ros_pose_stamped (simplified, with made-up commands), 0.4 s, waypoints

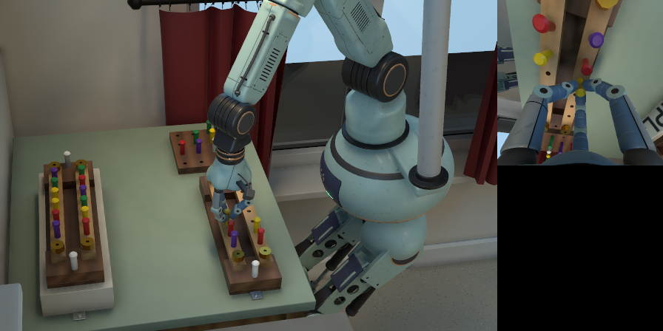R 359 215 82, 0 1 -100, 96 -27 0, 6, tips 0 -11 146, 10 6 146, -9 6 146. Base. Camera 659 1476 1155, -21 -78 -59, -97 22 5
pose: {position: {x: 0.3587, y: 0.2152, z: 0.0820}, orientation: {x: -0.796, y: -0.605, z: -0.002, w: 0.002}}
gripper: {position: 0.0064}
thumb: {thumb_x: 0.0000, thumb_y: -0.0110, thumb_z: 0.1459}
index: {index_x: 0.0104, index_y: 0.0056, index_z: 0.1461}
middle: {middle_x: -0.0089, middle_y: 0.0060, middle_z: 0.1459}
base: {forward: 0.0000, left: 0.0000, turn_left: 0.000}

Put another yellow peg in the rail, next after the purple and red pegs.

pose: {position: {x: 0.3584, y: 0.2153, z: 0.0729}, orientation: {x: -0.796, y: -0.605, z: -0.001, w: 0.001}}
gripper: {position: 0.0000}
thumb: {thumb_x: 0.0000, thumb_y: -0.0022, thumb_z: 0.1413}
index: {index_x: -0.0023, index_y: -0.0014, index_z: 0.1388}
middle: {middle_x: 0.0021, middle_y: -0.0010, middle_z: 0.1391}
base: {forward: -0.0002, left: 0.0000, turn_left: 0.000}
